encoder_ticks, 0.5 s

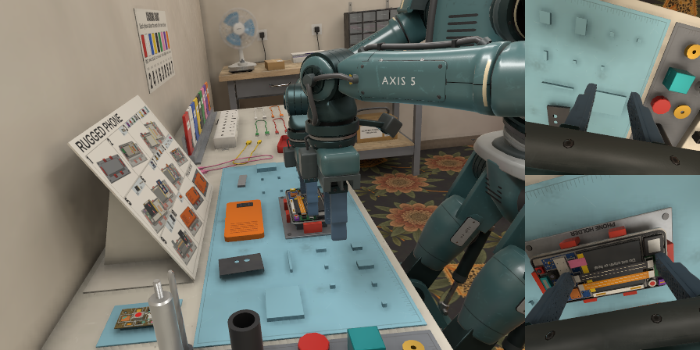R joints 64 12 -82 93 -115 93 -102, 406 15 46, 0 0 -100, 0 100 0, 102. L joints 72 65 -79 116 81 -89 50, 401 284 124, 0 0 -100, 0 100 0, 40. Torso joints 370. Base. Camera 497 817 408, 0 -94 -35, -100 3 -9
2772,2187,1113,3101,734,3103,884,102,2870,2787,1154,3366,2970,1035,2617,40,370,0,0,2048

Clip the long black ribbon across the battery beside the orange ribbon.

2776,2187,1115,3104,738,3107,886,84,2870,2787,1154,3366,2970,1035,2617,40,370,0,0,2048
